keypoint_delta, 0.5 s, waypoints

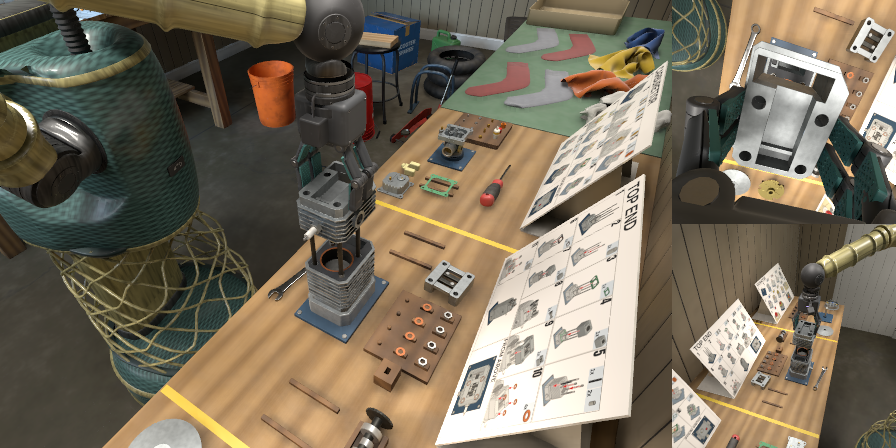R -18 375 510, 0 100 0, 84 0 -55, 78. Base. Camera 655, -3 66 75, 100 4 0

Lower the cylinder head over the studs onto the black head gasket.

R500561501511499492488499507 B500500500
